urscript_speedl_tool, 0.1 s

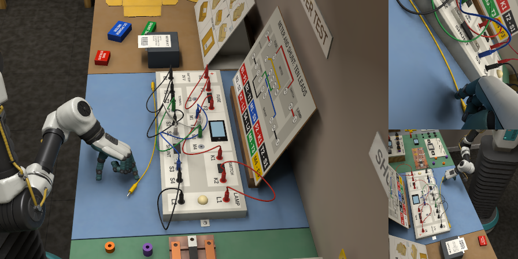R -177 1116 963, 0 94 -34, 100 3 8, 62, tips 15 -5 124, 15 100 126, 6 44 75, -10 40 66, -22 39 59. Base. Camera 1131, 2 69 72, 100 -3 0

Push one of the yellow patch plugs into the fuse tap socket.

speedl(in_tool([0.003, -0.023, -0.064, 0.00, 0.06, -0.10]), a=5)
rq_move(94)
set_thumb([0.000, 0.000, 0.000])
set_index([0.000, 0.000, 0.000])
set_middle([0.000, 0.000, 0.000])
set_ring([0.000, 0.000, 0.000])
set_little([0.000, 0.000, 0.000])
set_base([0.000, 0.000, 0.00])
